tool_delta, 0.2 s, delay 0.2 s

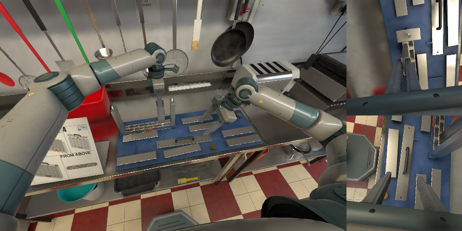R 150 549 405, -43 90 2, -15 -9 98, 64. L -73 508 531, -1 100 0, 19 0 -98, 8. Base. Head -12 49. Camera 710, 0 75 66, 100 0 0

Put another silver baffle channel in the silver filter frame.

R501500500 L488510456503503507512 B500500500 E501500
